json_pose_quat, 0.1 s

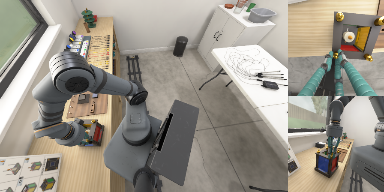R 313 155 173, -1 0 -100, 95 -30 -1, 20. Base. Camera -31 107 838, 23 -48 -85, -90 -43 0
{"arm": {"position": [0.313, 0.155, 0.173], "rotation": [0.003, -0.807, -0.591, 0.004], "gripper": 0.020}, "base": [0.000, 0.000, 0.000]}

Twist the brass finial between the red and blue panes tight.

{"arm": {"position": [0.313, 0.153, 0.172], "rotation": [0.003, -0.810, -0.587, 0.004], "gripper": 0.033}}
